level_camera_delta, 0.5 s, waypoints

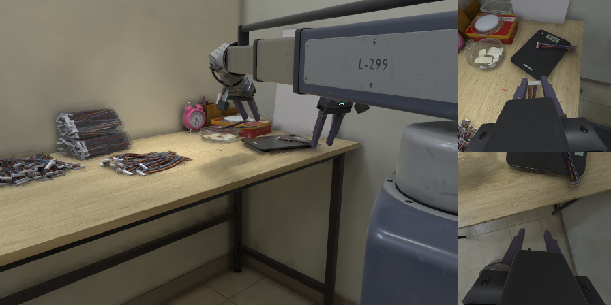R 254 230 1013, -15 93 34, 91 0 40, 41. L 65 177 1123, 32 71 63, 89 0 -45, 29. Camera 1040, 0 25 97, 100 0 0

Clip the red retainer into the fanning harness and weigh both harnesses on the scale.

R342508601490477494479 L430507421497569504471
